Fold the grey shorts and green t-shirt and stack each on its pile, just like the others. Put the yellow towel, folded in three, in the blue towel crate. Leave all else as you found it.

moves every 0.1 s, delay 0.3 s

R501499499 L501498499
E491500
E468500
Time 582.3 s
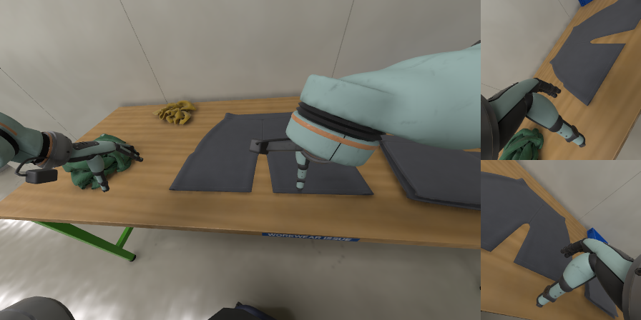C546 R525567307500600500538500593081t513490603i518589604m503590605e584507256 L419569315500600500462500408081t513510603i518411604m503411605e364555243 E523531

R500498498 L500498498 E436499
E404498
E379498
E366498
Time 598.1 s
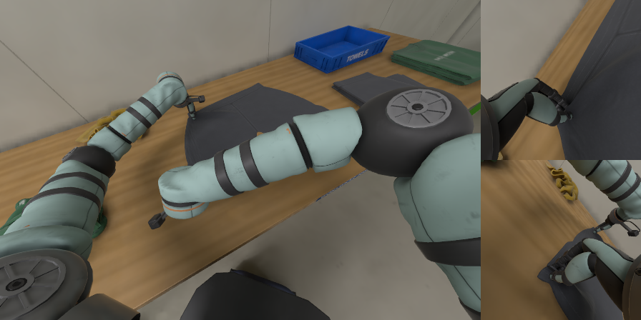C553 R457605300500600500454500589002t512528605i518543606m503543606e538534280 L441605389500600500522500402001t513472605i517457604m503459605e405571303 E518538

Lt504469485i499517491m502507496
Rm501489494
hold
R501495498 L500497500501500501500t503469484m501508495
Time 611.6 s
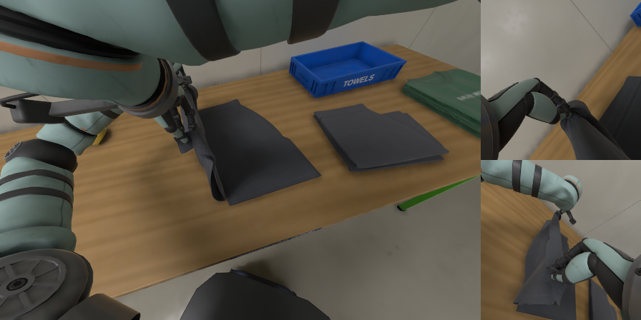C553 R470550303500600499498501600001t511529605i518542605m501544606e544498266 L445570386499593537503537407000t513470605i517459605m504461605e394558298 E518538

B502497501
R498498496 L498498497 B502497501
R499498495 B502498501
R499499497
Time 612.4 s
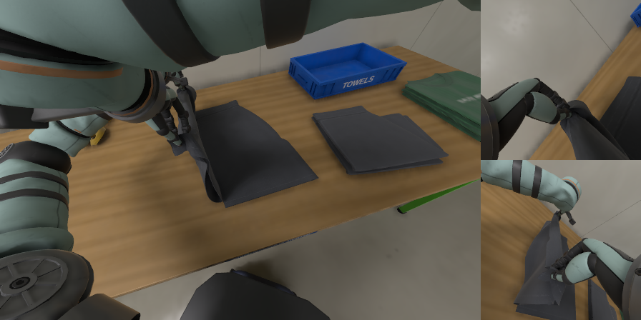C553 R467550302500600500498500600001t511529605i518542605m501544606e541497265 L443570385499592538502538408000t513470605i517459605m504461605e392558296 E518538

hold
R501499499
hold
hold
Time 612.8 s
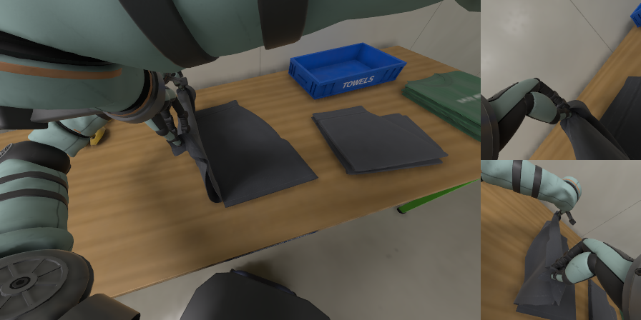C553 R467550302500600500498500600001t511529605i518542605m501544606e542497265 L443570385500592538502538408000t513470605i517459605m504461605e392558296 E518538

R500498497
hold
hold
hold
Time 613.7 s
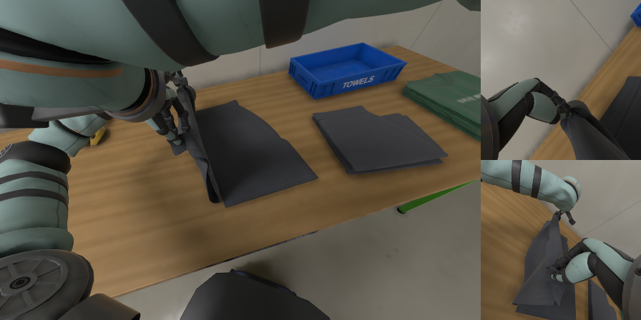C553 R467550302500600500498500600001t511529605i518542605m501544606e542497265 L443570385500592538502538408000t513470605i517459605m504461605e392558296 E518538

R517499502500501505500 L513499503499499503500
R519500502500501505500 L513499503500498503500
R521501502500501505500 L514499504500498504500
R523501503500501506500 L516500504499498505500
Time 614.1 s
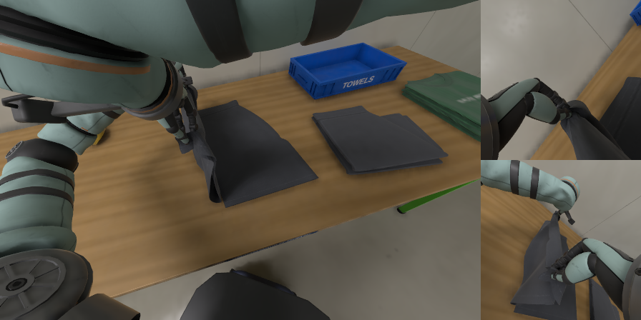C553 R471550303495600501499499600001t511529605i518542605m501544606e548498267 L446570386497593537502538407000t513470605i517459605m504461605e395559299 E518538

R525501503499501507500 L517501504499498505500
R528502504499501508500 L519501504500498505500
R529503505500502509500 L519501504500497506500
R529505505500502509500 L519502504500497506500
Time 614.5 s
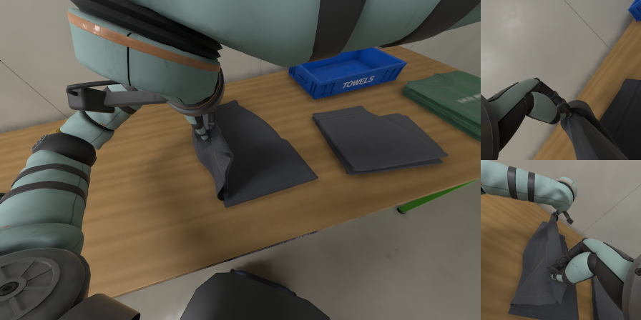C553 R479551305488599501500499600001t510529605i518542605m501545606e560500268 L451570388492593536503536407000t513470605i517459605m504461605e402560304 E518538

R529507504500501509500 L518503504499497506500
R529508505500501510500 L517504504499497506500
R529508505500502510500 L517504503500497507500
R529509504500502510500 L518505503500497507500
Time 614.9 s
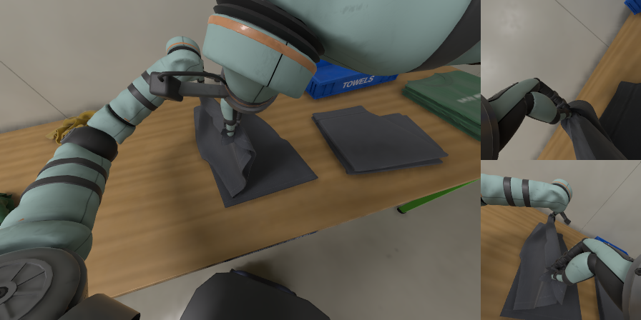C553 R491553308473596501503500600001t510529605i518542605m501545607e576506268 L459572391482592534503535406000t513470605i517459605m504461605e412561309 E518538

R528511504500502510500 L517506503499497507500
R527513504500501510500 L517507503499497507500
R527514504500501510500 L516507504500497506500
R526514504501502511500 L515508503500496506500
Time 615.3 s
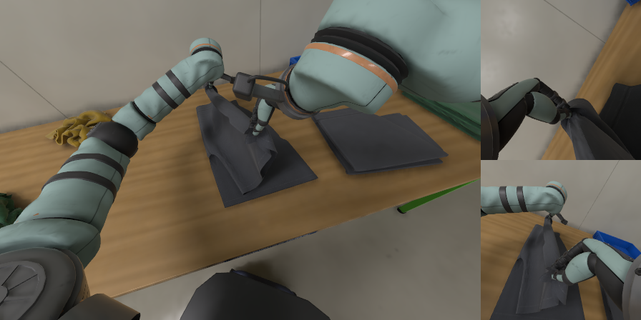C553 R504557312459591502505500600001t510530605i518542605m501545607e592516265 L467574393472591531505534406000t514470605i517459605m504461605e423562313 E518538

R525515504501502511500 L514508503499496507500
R524517504500502511500 L514509503499497507500
R524519503501501511500 L514511503499497507500
R523520503501501511500 L513511503499497507500
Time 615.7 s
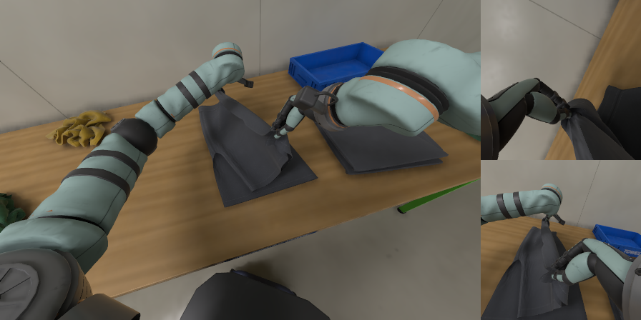C553 R515563315445583504507499600001t510530605i518542605m501545607e606528259 L474578395462588528507533406000t514470605i517459605m504461605e434562315 E518538

R521521503501502511500 L512512502499497507500
R519522503500502508500 L510513502499497505500
R517523502500502504500 L509513502
R515523502500502502500 L508513502500499501500
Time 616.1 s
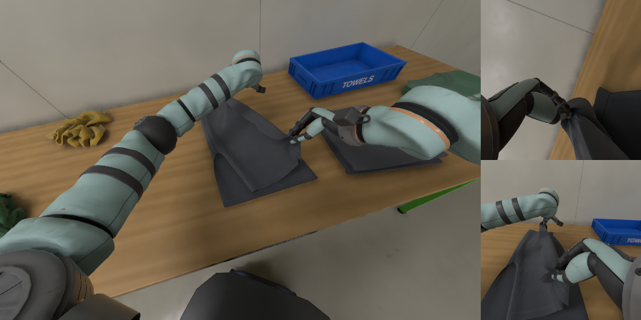C553 R525572317432573506509500600001t509530605i518542605m501546607e615540251 L480583397451584523508531405000t514470605i517459605m504461605e446562315 E518538

R513524502 L506515501499499501500
R510524501500502500500 L505514501499499500500
R508523500 L503513501
R506521499500501500500 L501513500500499500500
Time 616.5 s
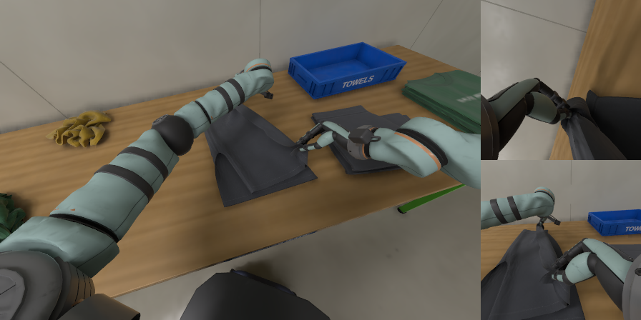C553 R532582319426567509512500599001t509530605i518542605m501546607e619549245 L485590398446582520510530405000t514470605i517459605m504461605e457562314 E518538

R504520499499502500500 L500512499499499500500
R502518499 L500510498
R501516498 L498508498
R501514498500501499500 L498508499500499500500
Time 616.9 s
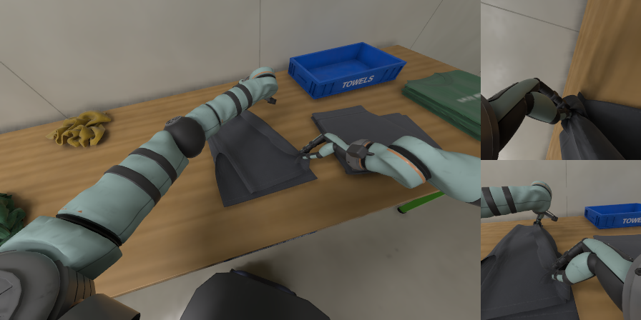C553 R536592321426567511514500599001t509530605i518542605m501546607e620555243 L488596399446582518511529405000t514470605i517459605m504461605e463562312 E518538

R500512498 L497507499
R500507498500501500500 L497503498500500500500
hold
hold
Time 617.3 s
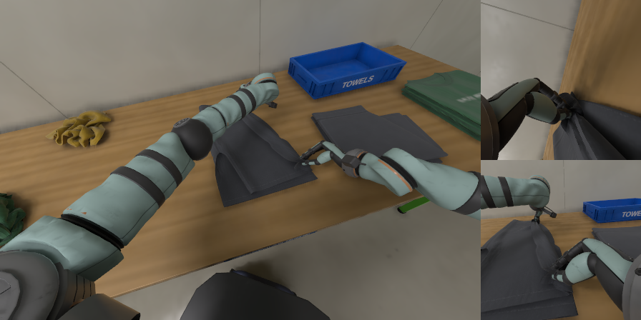C553 R538600321427567512516500599001t509530605i518542605m501546607e620561242 L489601399446582517513528405000t514470605i517459605m504461605e468562311 E518538

R495494497499500501500 L493496497500500501500
R491487496499499502500 L491493495500499502500
R487482495500499503500 L489490495500499502500
R485480494501499504500 L487488494500499503500
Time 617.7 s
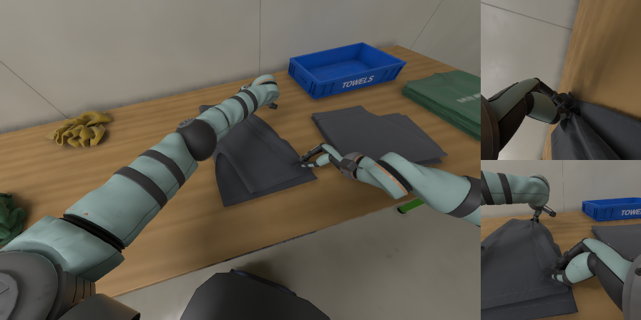C553 R538602321427567513517499599001t509530605i518542605m501546607e619563242 L489602400446582517513528405000t514470605i517459605m504461605e469562310 E518538

R482477494501499505500 L486487493499499504500
R480475494500499506500 L485486493499499504500e487497504
R478473493500498506500 L484485493499499504500e486496504
R476471492501498506500 L483484493499499505500e487499503
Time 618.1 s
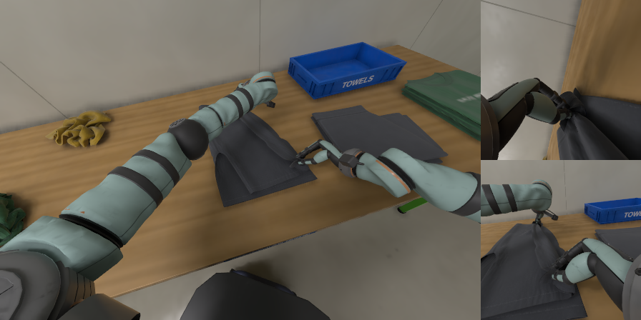C553 R533596320424563512515500599001t509530605i518542605m501546607e619561243 L485598398443580516513528405000t514470605i517459605m504461605e463564312 E518538

R475472492501498507500 L483484493499498505500e488500503
R475473493500498507500 L483484493500498505500e489499503
R475474493501498507500 L483484493500498505500
R474475492501498507500 L483484493499498506500
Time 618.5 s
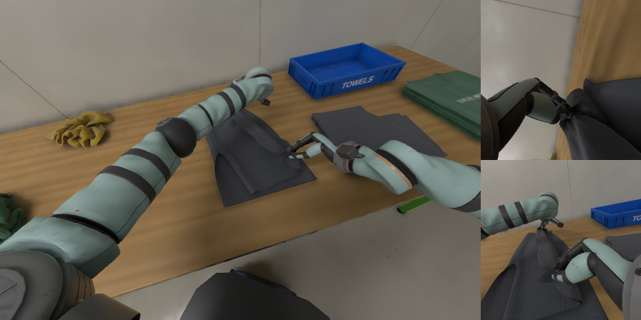C553 R524584317418556511513500599001t509530605i518542605m500545607e617561246 L479592396437577514512527405000t514470605i517459605m504461605e456563314 E518538

R474477492500497508500 L483485493499498507500
R473477492500496508500 L483486493499498507500
R473477493500496508500 L483486494499497508500
R472478493501496509500 L484486494499497508500
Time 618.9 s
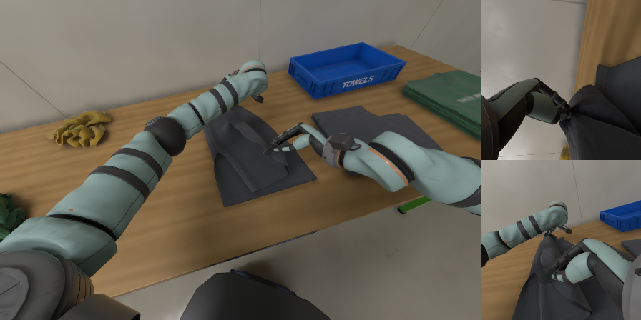C553 R513573314412547509511501599001t509530605i518542605m501545607e613562252 L472585393431571512513528405000t514470605i517459605m504461605e450563315 E518538

R472479492501496509500 L483486494499498508500
R472479492500496509500 L483486494499498508500
R471480492500495509500 L483487493499497508500
R470480492500495509500 L483488493499497508500
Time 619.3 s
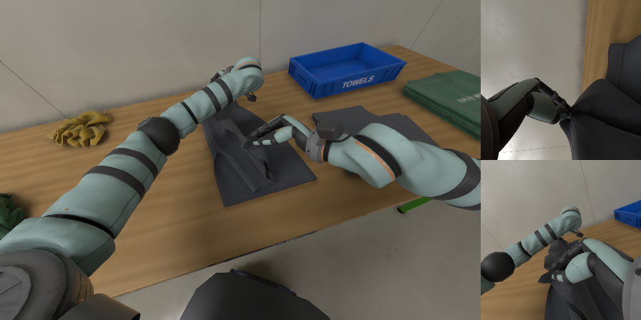C553 R501563312407536504504502600001t509530605i518542605m501545606e607564258 L465579391423563508513528405000t514470605i517459605m504461605e446563315 E518538

R471482492500496508500 L485489494499498507500
R473484492501497508500 L486489495499498507500
R476486493501497507500 L487490495499498507500
R479488493500497506500 L489491495499498506500
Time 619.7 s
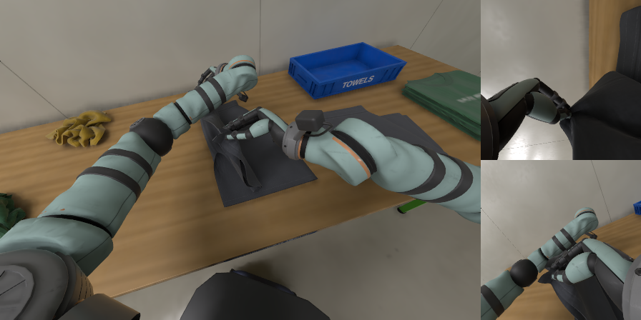C553 R488554308403523497497502600001t509530605i518542605m501545606e597568265 L457574389416554504513528405000t514470605i517459605m504461605e442563315 E518538

R483490494500498505500 L490493495500499504500
R486492495500498504500 L492494496500499503500
R492495496 L496496497
R498497497 L499497498500500501500
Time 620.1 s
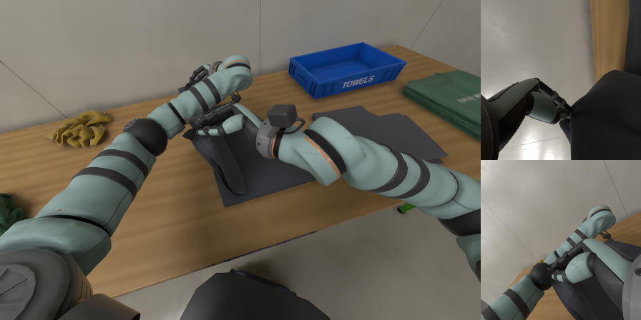C553 R477548306401513492492501600001t509530605i518542605m501545606e587572270 L452570387411545501513527405000t514470605i517459605m504461605e438563315 E518538

hold
hold
hold
hold
